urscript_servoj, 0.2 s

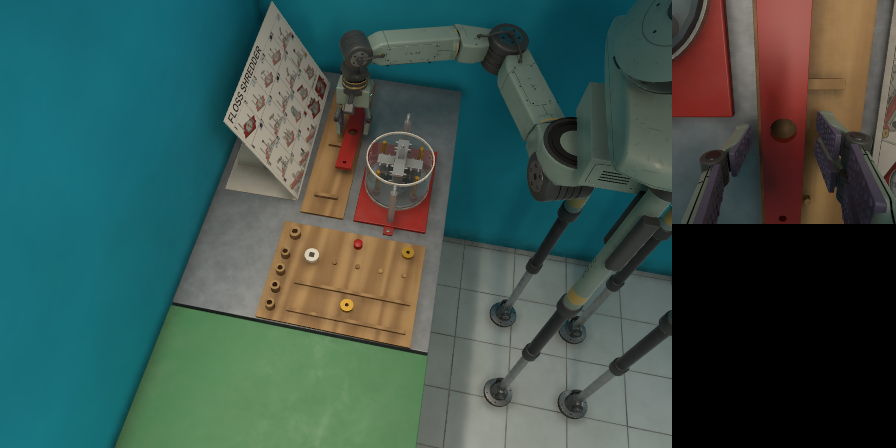R joints 72 94 -85 95 -82 94 -66, 712 -203 846, -1 6 -100, 100 0 -1, 57. Torso joints 609. Base. Camera 534 832 2009, 11 -52 -84, -98 -21 0
servoj([1.2528, 1.6473, -1.4797, 1.6605, -1.4273, 1.6363, -1.1506])
rq_move(133)
set_torso([0.609])
set_base([0.000, 0.000, 0.0000])

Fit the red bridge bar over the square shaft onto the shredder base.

servoj([1.2536, 1.6372, -1.4914, 1.6670, -1.4394, 1.6238, -1.1470])
